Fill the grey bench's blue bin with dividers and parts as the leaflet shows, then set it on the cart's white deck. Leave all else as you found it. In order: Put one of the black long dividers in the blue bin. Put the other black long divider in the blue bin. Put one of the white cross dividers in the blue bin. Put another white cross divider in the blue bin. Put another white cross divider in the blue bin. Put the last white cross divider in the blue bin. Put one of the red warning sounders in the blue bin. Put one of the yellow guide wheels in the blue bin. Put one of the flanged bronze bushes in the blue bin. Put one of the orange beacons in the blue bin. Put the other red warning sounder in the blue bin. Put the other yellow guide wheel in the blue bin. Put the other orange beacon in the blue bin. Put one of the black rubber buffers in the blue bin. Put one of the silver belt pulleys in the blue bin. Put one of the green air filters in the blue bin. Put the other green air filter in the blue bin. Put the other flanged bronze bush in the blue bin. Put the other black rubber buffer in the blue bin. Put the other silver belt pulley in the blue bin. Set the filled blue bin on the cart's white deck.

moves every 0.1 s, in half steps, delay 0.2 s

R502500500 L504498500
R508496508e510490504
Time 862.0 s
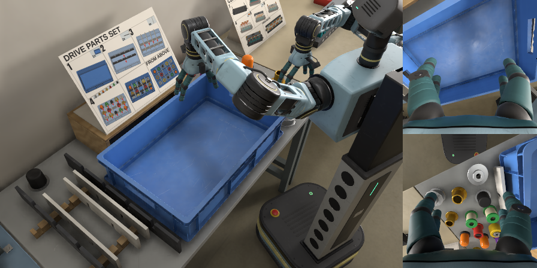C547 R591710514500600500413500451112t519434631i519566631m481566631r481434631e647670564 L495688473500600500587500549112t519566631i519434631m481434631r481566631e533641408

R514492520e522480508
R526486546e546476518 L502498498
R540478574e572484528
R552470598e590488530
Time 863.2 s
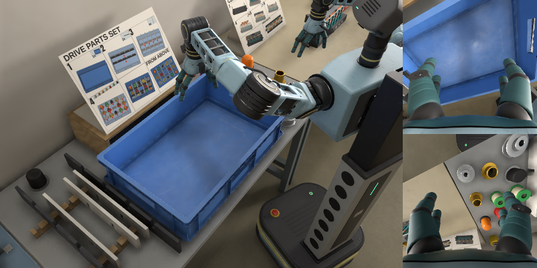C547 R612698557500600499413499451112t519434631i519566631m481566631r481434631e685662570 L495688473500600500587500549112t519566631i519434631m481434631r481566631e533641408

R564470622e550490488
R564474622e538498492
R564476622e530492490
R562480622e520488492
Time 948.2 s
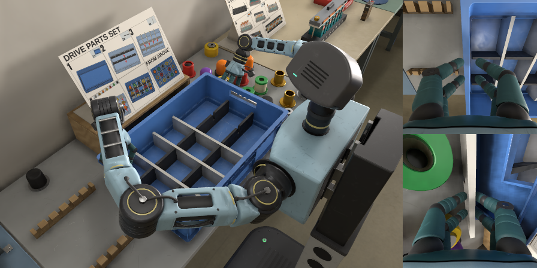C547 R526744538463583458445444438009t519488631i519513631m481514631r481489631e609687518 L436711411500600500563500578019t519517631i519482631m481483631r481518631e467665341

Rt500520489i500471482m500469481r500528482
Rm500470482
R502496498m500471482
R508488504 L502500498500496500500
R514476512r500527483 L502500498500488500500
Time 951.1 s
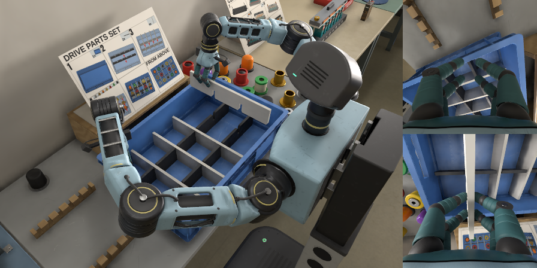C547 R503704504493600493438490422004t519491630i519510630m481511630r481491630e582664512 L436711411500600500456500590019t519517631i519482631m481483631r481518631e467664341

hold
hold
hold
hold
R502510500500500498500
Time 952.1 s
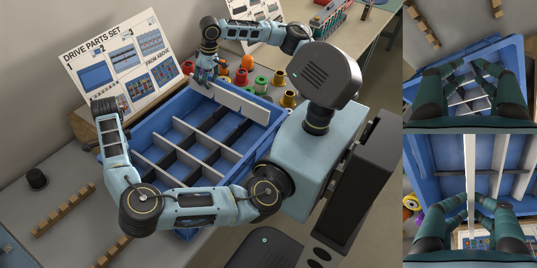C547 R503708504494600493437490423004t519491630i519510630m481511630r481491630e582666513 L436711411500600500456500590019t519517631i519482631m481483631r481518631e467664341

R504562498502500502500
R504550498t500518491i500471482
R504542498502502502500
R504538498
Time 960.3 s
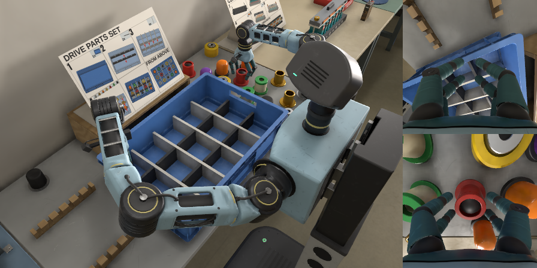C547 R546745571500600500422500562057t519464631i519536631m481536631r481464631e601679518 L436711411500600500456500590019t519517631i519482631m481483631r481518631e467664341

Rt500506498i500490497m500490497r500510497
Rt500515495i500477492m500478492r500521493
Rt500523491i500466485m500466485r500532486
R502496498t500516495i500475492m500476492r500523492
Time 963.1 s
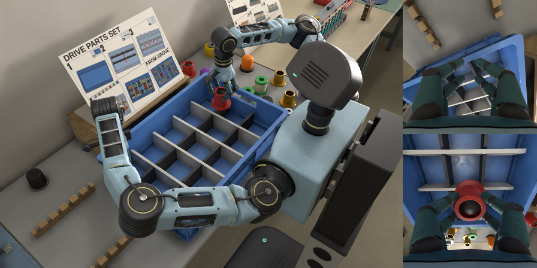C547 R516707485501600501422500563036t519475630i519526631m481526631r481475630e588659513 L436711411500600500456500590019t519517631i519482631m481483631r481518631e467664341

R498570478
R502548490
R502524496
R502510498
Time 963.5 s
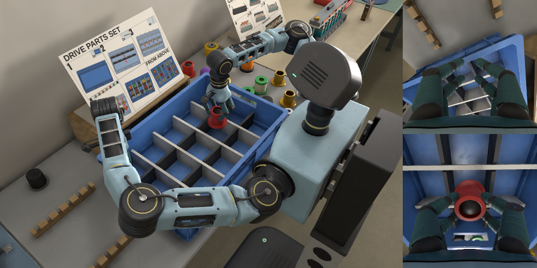C547 R514721477501600501422500563036t519475630i519526631m481526631r481475630e582663512 L436711411500600500456500590019t519517631i519482631m481483631r481518631e467664341

hold
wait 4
R504500502
hold
hold
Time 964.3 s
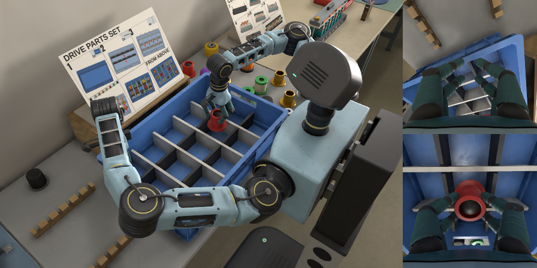C547 R514723477500600500422500562036t519475630i519526631m481526631r481475630e582665512 L436711411500600500456500590019t519517631i519482631m481483631r481518631e467664341

hold
hold
R502514500
R504532500
R504558500
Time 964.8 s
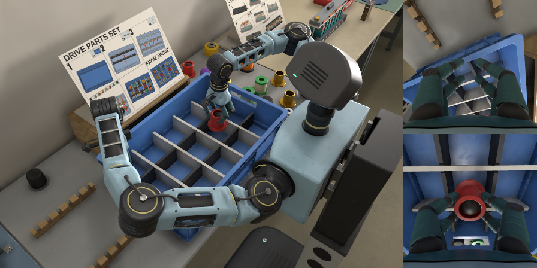C547 R514723477500600500422500562036t519475630i519526631m481526631r481475630e582665512 L436711411500600500456500590019t519517631i519482631m481483631r481518631e467664341

R504574500
R502580500
R502572500
R504556500e494522500
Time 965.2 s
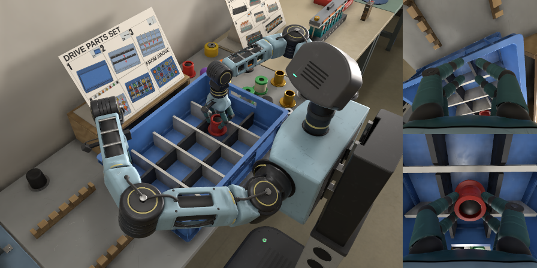C547 R514732477501600500422500563036t519475630i519526631m481526631r481475630e581669513 L436711411500600500456500590019t519517631i519482631m481483631r481518631e467664341

R504538500e496512500
R504520500
hold
hold
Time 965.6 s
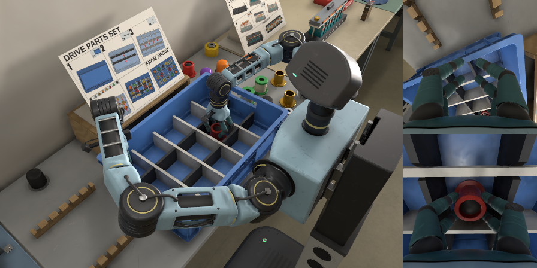C547 R514743477501600500422500562036t519475630i519526631m481526631r481475630e580673513 L436711411500600500456500590019t519517631i519482631m481483631r481518631e467664341

hold
R502496500t500515495i501475491m501475491r501524491
R502494500t500505499i500491498m500491498r500508498
Rt500499500i500501500m500501500r500499500
Rt500497500i500503500m500503500r500497500
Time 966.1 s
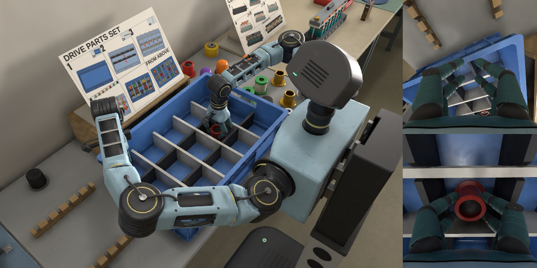C547 R514744477500600500422500562036t519474630i519526631m481526631r481475631e580674513 L436711411500600500456500590019t519517631i519482631m481483631r481518631e467663341

Rt500495500i500505500m500505500r500495500
Rt499493500i500506500m500507500r500493500
Ri500506500r500493500
Ri500503500m500504500r500496500
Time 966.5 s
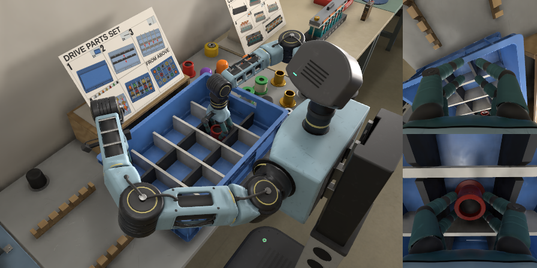C547 R514744477500600500422500562044t519470630i519530631m481530631r481471631e580674513 L436711411500600500456500590019t519517631i519482631m481483631r481518631e467663341

R502498500t500496500i500504500m500504500r500495500
R502486500
R502466502m500503500
R504436510
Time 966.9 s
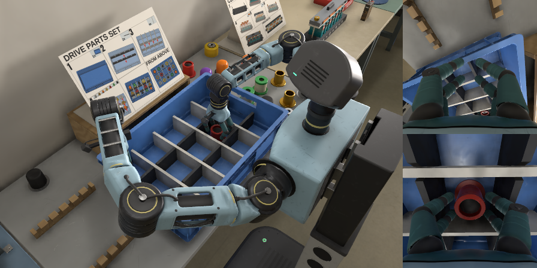C547 R514743477500600500422500562056t518464631i519536631m481535631r481464631e580673513 L436711411500600500456500590019t519517631i519482631m481483631r481518631e467663341

R506412524
R508404552
R510408578
R514424602e546474508
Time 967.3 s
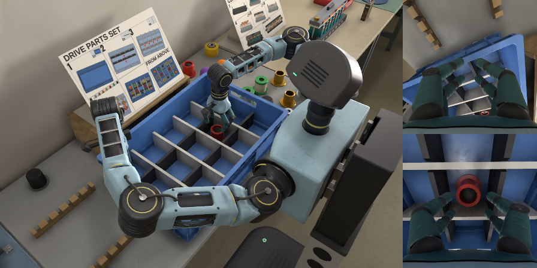C547 R514732480500600500422500562057t519463631i519537631m481537631r481463631e582670514 L436711411500600500456500590019t519517631i519482631m481483631r481518631e467663341

R516440616
R518456624
R518466628 L502498500
R518476632
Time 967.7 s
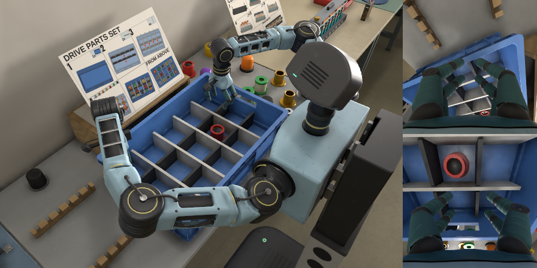C547 R517718501500600500422500562058t519463631i519537631m481537631r481463631e592666516 L436711411500600500456500590019t519517631i519482631m481483631r481518631e467664341

R518484634
R518490634e502502502
R518496634e492502500
R518508632e486504498
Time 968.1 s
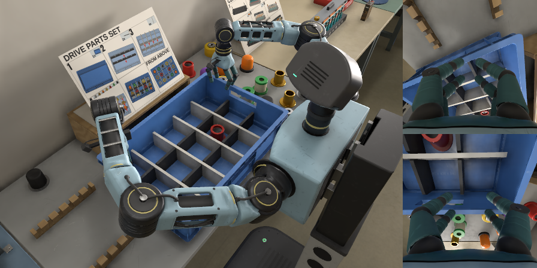C547 R519715521500600499422501562058t519463631i519537631m481537631r481463631e595666516 L436711411500600500456500590019t519517631i519482631m481483631r481518631e467664341

R518522630e476508496
R516542622e466520496
R514562608e458530496
R512576580e468538496
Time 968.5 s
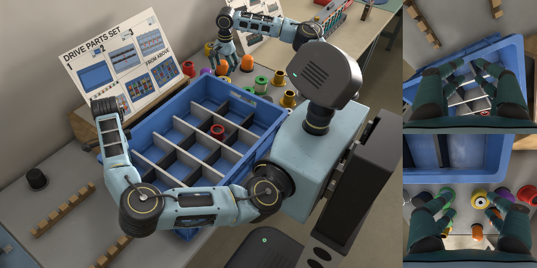C547 R522718547500600499422501562058t519463631i519537631m481537631r481463631e592668516 L436711411500600500456500590019t519517631i519482631m481483631r481518631e467664341

R508580550e472536498
R506566524
R502546510
R502524502
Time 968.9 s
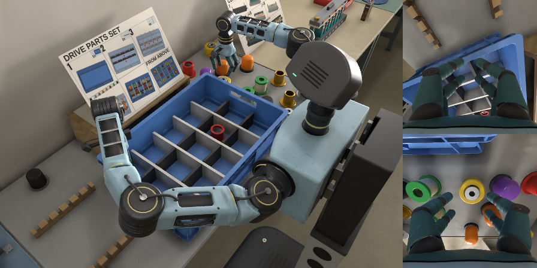C547 R524731558501600499422501562058t519463631i519537631m481537631r481463631e588674516 L436711411500600500456500590019t519517631i519482631m481483631r481518631e467664341

hold
hold
hold
hold
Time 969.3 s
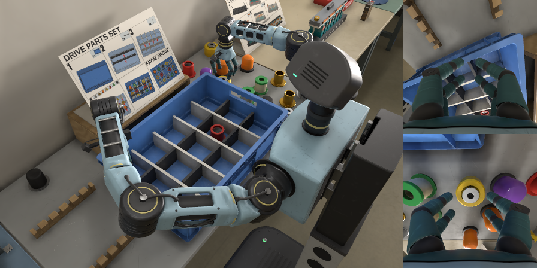C547 R524734558500600500422500562058t519463631i519537631m481537631r481463631e588675516 L436711411500600500456500590019t519517631i519482631m481483631r481518631e467664341

R502514498t500490500i500511500m500510500r500490500
R502530498
R500548500m500509500
R500558500r500495500
R500554498
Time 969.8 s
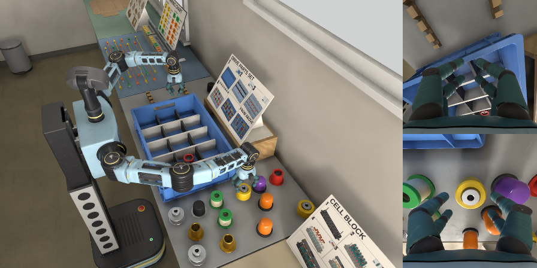C543 R542783468500600500593500538076t519454631i519546631m481545631r481455631e474721433 L456755616500600500600500495019t519517631i519482631m481483631r481518631e380708623

R497540499
R497520499
R497508499
hold
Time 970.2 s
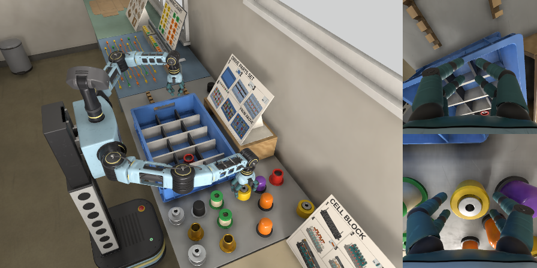C543 R543790468500600500593500538078t519453631i519547631m481547631r481453631e474724434 L456755616500600500600500495019t519517631i519482631m481483631r481518631e380708623

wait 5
R496498500
hold
hold
hold
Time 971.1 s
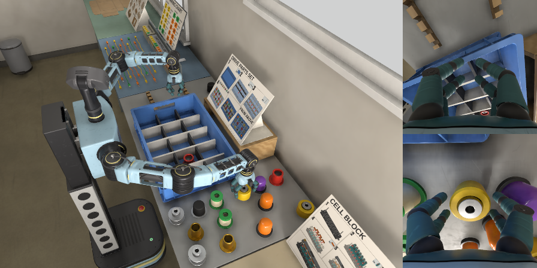C543 R543791469500600500592500538078t519453631i519547631m481547631r481453631e474725434 L456755616500600500600500495019t519517631i519482631m481483631r481518631e380708623

R497500499t500507500i500493500m500494500r500506500
R497502499t500513500i500487500m500488500r500512500
Rt500513500m500488500r500512500
Rt500506500i500489500m500489500r500512500
Rt500500501i500501500m500501500r500505500
Rt500504500i500494500m500494500r500505500
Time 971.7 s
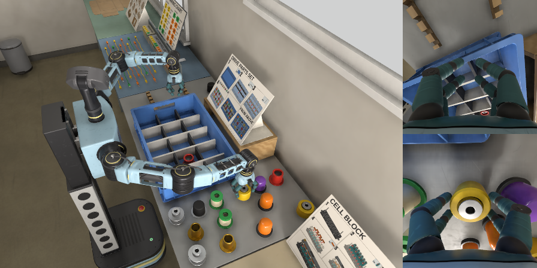C543 R542791469500600500593500538061t519462631i519539631m481539631r481461631e474725434 L456755616500600500600500495019t519517631i519482631m481483631r481518631e380708623

Rt500514498i500480497m500480497r500518497
R499498498t500523495i500466492m500467492r500531492
R499484498t500525494i500462489m500463489r500535489
R497466499
R497430499i500464490
R496400500t499522495i500465490m500466490r500532490e497456499
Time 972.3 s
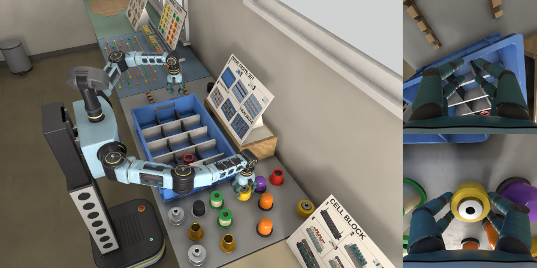C543 R543790469500600500593500538057t519465630i519537631m481536631r481466631e474725434 L456755616500600500600500495019t519517631i519482631m481483631r481518631e380708623

R491374505i500466490e497446502
R484366509i500466491m500467491r500531491e498446505
R467370523e491448496
R447382536e491452491
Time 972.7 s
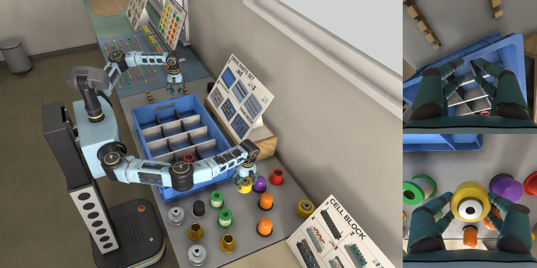C543 R542773469500600500593500538057t519465630i519537631m481536631r481466631e474718433 L456755616500600500600500495019t519517631i519482631m481483631r481518631e380708623

R426402552t499521496i500467491r500530491e487460484
R410422564m500468491e490470487
R398444572e490478487
R392462578501500502500e495484496
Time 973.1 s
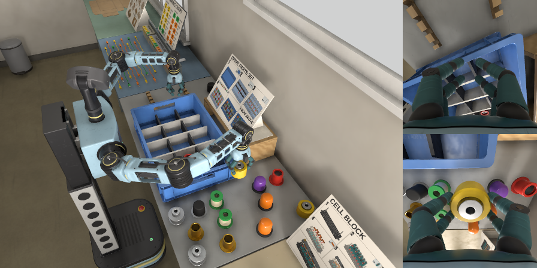C543 R531753477501600500593499538057t519464630i519537631m481536631r481466631e471708429 L456755616500600500600500495019t519517631i519482631m481483631r481518631e380708623

R389478580e496484500
R387490581
R387498581
R386506579
